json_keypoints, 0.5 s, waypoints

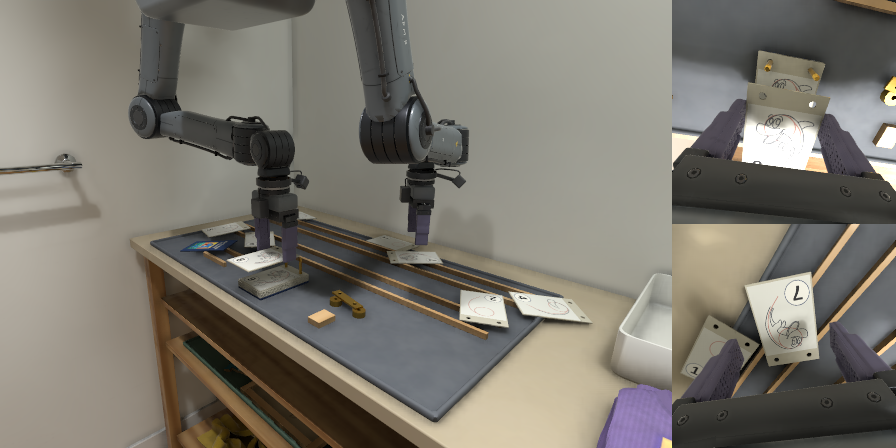R 422 -118 80, 0 -1 -100, -71 -70 0, 94. L 95 11 84, 0 0 -100, -1 -100 0, 79. Base. Camera -378 -634 372, 68 68 -28, 71 -71 1
{"right": {"points": [422.1, -117.8, 200.0, 462.7, -78.5, 79.8, 381.3, -158.3, 80.2]}, "left": {"points": [94.4, 10.5, 203.5, 94.6, -39.0, 83.5, 95.2, 60.1, 83.6]}, "base": [0.0, 0.0, 0.000]}

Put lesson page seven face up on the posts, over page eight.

{"right": {"points": [412.4, -110.5, 188.7, 453.1, -71.2, 68.5, 371.6, -150.9, 68.9]}, "left": {"points": [109.5, 10.0, 202.5, 109.6, -35.4, 82.5, 110.3, 55.5, 82.5]}, "base": [0.0, -0.1, 0.000]}
